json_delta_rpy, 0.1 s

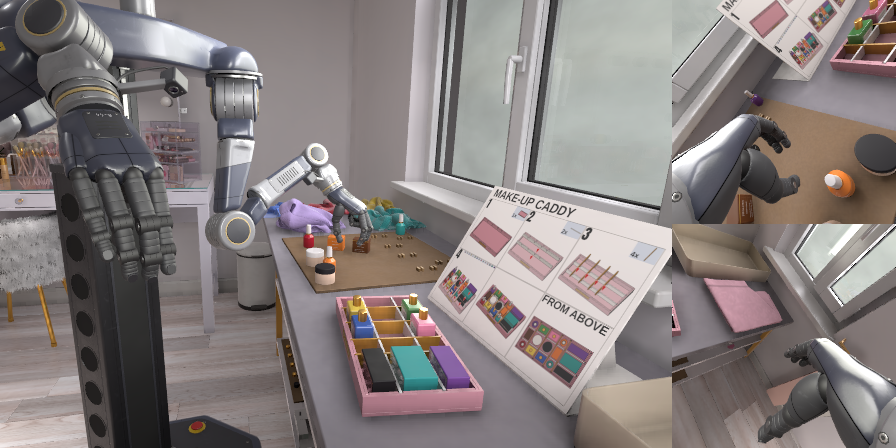R 401 -331 1013, 0 0 -100, 94 -34 0, 96, tips 15 -12 123, 21 106 124, 4 106 125, -13 107 122, -28 104 102. L 305 394 834, 0 0 -100, -98 -18 0, 40, tips 15 -19 124, 24 -74 125, 6 -75 125, -10 -40 66, -22 -39 60. Base. Camera 762 -609 1143, -43 87 -24, 89 45 2

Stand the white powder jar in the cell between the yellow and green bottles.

{"right": {"position": {"x": -0.4, "y": 0.5, "z": 0.3}}, "left": {"position": {"x": -20.9, "y": 0.1, "z": -0.2}, "rotation": {"roll": 0.0, "pitch": 0.1, "yaw": -1.8}}}
